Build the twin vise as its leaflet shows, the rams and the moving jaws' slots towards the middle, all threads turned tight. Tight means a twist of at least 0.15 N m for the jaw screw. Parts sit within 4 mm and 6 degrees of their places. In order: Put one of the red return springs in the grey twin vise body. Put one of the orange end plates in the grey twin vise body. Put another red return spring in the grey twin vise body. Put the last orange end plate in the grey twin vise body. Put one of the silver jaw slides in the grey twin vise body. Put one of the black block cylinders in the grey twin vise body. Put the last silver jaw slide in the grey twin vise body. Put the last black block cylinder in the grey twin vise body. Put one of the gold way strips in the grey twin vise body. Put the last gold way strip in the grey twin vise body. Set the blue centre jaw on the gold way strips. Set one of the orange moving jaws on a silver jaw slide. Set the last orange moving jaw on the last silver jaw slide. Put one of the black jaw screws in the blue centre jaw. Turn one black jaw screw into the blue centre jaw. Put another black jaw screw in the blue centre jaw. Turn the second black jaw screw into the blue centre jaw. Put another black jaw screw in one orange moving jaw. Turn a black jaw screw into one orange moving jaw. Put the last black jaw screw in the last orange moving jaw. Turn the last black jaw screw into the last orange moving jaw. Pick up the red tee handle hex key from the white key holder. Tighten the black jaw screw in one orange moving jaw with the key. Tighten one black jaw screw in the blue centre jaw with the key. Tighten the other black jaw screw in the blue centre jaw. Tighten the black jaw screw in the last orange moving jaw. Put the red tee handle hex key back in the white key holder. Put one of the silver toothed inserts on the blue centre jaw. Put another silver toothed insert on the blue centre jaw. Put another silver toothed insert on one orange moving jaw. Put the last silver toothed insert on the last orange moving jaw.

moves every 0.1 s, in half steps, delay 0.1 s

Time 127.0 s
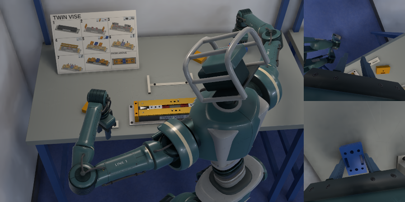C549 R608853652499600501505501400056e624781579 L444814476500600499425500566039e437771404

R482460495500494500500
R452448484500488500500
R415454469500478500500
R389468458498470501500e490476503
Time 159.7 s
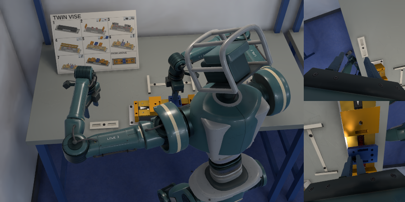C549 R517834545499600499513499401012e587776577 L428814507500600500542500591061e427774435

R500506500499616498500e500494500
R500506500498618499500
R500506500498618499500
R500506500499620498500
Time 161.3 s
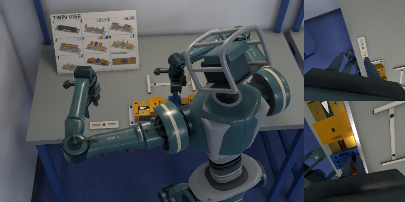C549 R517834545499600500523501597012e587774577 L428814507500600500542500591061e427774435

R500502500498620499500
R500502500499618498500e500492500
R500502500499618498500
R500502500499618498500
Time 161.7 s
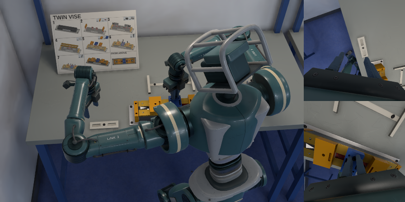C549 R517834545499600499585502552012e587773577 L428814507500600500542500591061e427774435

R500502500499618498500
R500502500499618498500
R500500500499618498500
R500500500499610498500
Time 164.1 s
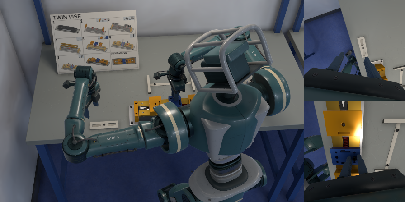C549 R517834545499600499461500592018e587775577 L428814507500600500542500591061e427774435

R500502500500380500500
R500502500501380502500
R500500500501380502500
R500498500501382502500
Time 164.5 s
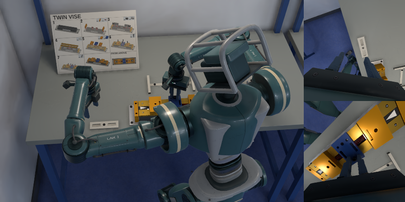C549 R517834545499600499401499515018e587776577 L428814507500600500542500591061e427774435

R500500500501380502500
R500500500502380501500
R500500500502380501500
R500500500500380500500
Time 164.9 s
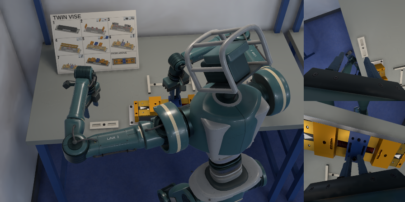C549 R517834545499600499426499432018e587776577 L428814507500600500542500591061e427774435

R500500500500380500500
R500500500501382502500e498494499
R500500500501388502500
R500500500500430500500
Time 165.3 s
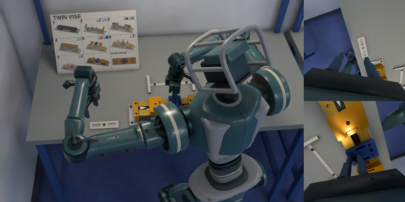C549 R517834545499600499506499400018e587775577 L428814507500600500542500591061e427774435

R500500500500476500500
hold
hold
R500500500500550500488
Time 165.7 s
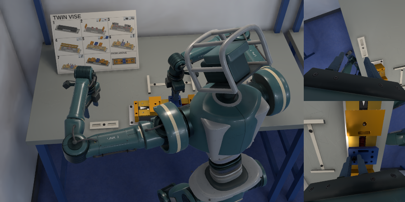C549 R517834545499600499527499404018e587775577 L428814507500600500542500591061e427774435

R500500500499600498500
R500500500499618498500
R500500500499620498500
R500500500499620498500
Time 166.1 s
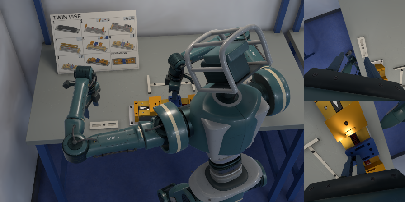C549 R517834545499600499458499409012e587776577 L428814507500600500542500591061e427774435

R500500500499620498500
R500500500500620500500
R500500500500620500500e498492499
R500500500499620498500
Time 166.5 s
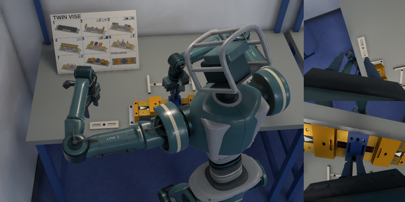C549 R517834545499600499403499476012e587775577 L428814507500600500542500591061e427774435

R500500500499620498500
R500500500500620500500
R500500500500620500500
R500500500498620499500
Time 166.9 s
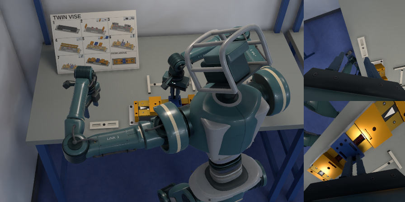C549 R517834545499600500421499561012e586775577 L428814507500600500542500591061e427774435

R500500500498620499500
R500500500499618498500
R500500500499618498500e500492500
R500500500499620498500
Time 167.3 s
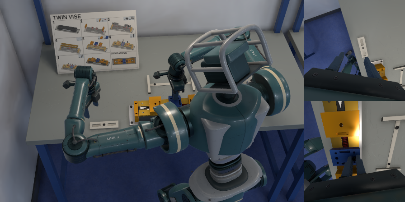C549 R517834545499600499498501600012e587774577 L428814507500600500542500591061e427774435

R500500500499620498500
R500500500499620498500
R500500500499620498500
R500500500499620498500
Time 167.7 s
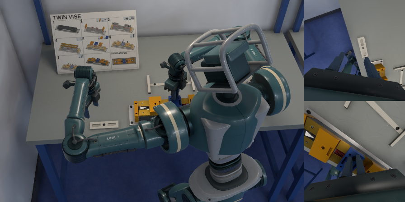C549 R517834545499600499577502564012e587774577 L428814507500600500542500591061e427774435

R500500500499620498500
R500500500499620498500e498490499
R500500500499620498500
R500500500499620498500
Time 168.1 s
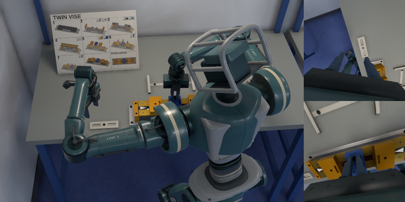C549 R517834545499600499598501479012e587773576 L428814507500600500542500591061e427774435

R500500500499612498500
R500500500499570498500
R500500500499526498500
hold
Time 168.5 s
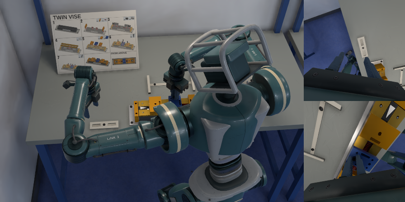C549 R517834545499600499566500425012e586772576 L428814507500600500542500591061e427774435

R500500500500500500500
R500500500500492500510
R500500500500450500507
R500500500501404502500
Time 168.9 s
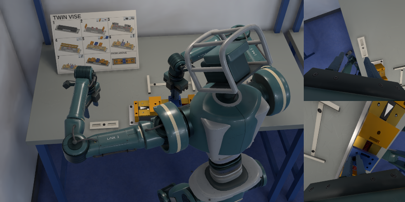C549 R517834545499600499570500429020e586772576 L428814507500600500542500591061e427774435

R500500500501384502500
R500500500501380502500
R500500500500380500500
R500500500500380500500
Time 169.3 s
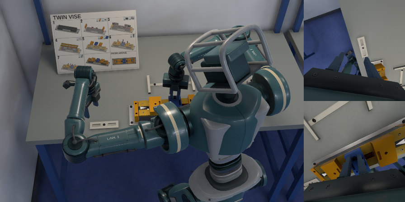C549 R517834545499600499600501507019e586774576 L428814507500600500542500591061e427774435

R500500500501380502500
R500500500501380502500
R500500500501382502500
R500500500501380502500
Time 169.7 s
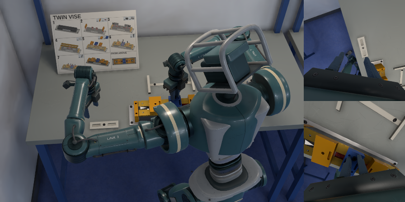C549 R517834545499600499557501582019e586774577 L428814507500600500542500591061e427774435

R500500500501380502500
R500500500501380502500
R500500500501380502500
R500500500501380502500
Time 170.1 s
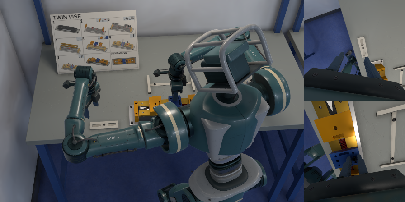C549 R517834545499600499471501596019e587775577 L428814507500600500542500591061e427774435

R500500500501382502500e498492499
R500500500500382500500
R500500500501380502500
R500500500501380502500
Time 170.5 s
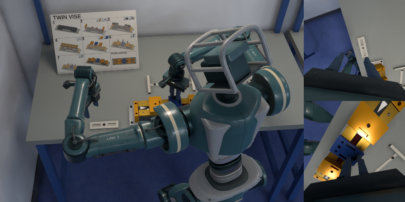C549 R517834545499600499412500548019e586774577 L428814507500600500542500591061e427774435

R500500500501380502500
R500500500501380502500
R500500500502380501500
R500500500502380499500
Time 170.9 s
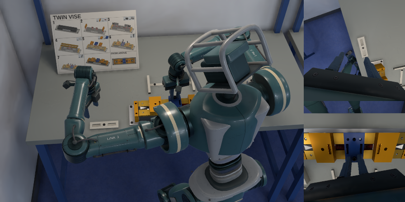C549 R517834545499600499413498451019e587775577 L428814507500600500542500591061e427774435

R500500500500380500500
R500500500500380500500
R500500500501380502500
R500500500501388502500
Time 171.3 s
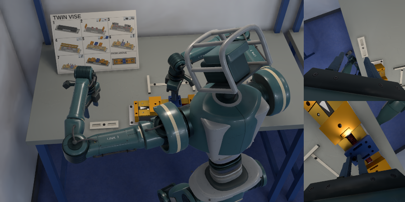C549 R517834545499600499485499401019e587776577 L428814507500600500542500591061e427774435

R500500500501430502500
hold
hold
hold
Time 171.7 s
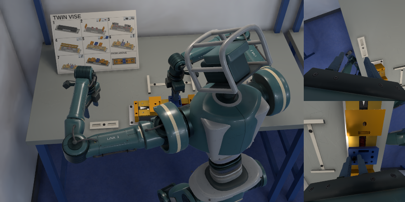C549 R517834545498600499527499404019e587776577 L428814507500600500542500591061e427774435

R500500500499550498488
R500500500499600498500
R500500500499618498500e500492500
R500500500499620498500
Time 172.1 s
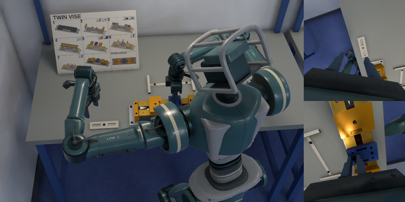C549 R517834545499600499480499402012e587776577 L428814507500600500542500591061e427774435

R500500500499620498500
R500500500500620500500
R500500500500620500500
R500500500499620498500
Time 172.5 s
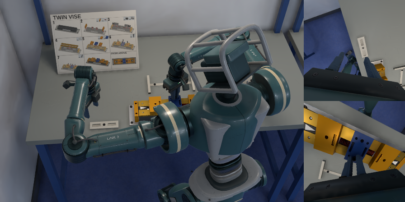C549 R517834545499600499411499455012e587775577 L428814507500600500542500591061e427774435

R500500500499620498500
R500500500499620498500
R500500500500620500500
R500500500500620500500e498492499
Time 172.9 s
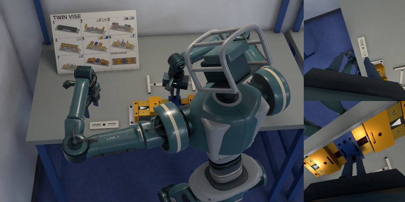C549 R517834545499600499409500542012e586775577 L428814507500600500542500591061e427774435

R500500500499618498500
R500500500499620498500
R500500500500620500500
R500500500500620500500
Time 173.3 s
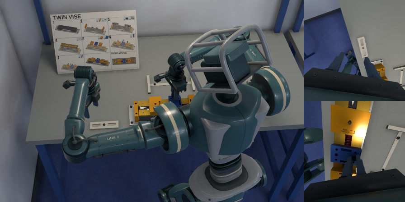C549 R517834545499600499476500597012e586774577 L428814507500600500542500591061e427774435

R500500500500620500500
R500500500499620498500
R500500500498620499500e498494499
R500500500499620498500
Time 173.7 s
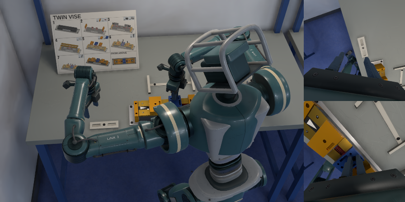C549 R517834545499600499561501579012e586774577 L428814507500600500542500591061e427774435

R500500500500620500500
R500500500500620500500
R500500500499620498500
R500500500499620498500
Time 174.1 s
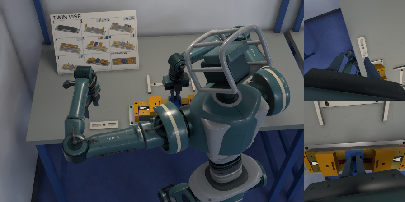C549 R517834545499600499600501501012e586774577 L428814507500600500542500591061e427774435

R500500500499620498500
R500500500499610498500
R500500500499570498500
hold
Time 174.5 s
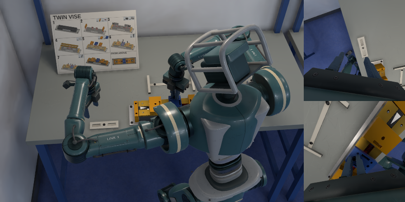C549 R517834545499600500569500427012e586773576 L428814507500600500542500591061e427774435

hold
hold
R500500500498450501510
R500500500501400502507
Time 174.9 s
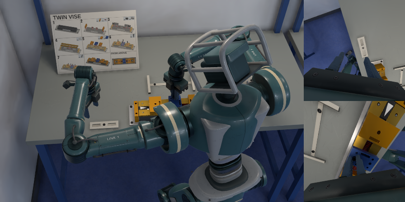C549 R517834545499600499568500427012e586774576 L428814507500600500542500591061e427774435

R500500500501382502500e500498500
R500500500500380500500
R500502500500380500500
R500502500501380502500
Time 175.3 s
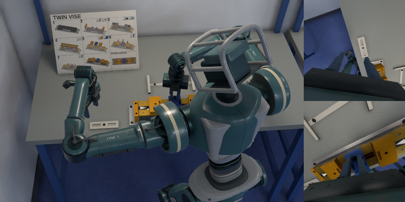C549 R517834545499600499600501507019e586774576 L428814507500600500542500591061e427774435

R500500500501380502500
R500500500501380502500
R500500500501380502500
R500500500501382502500
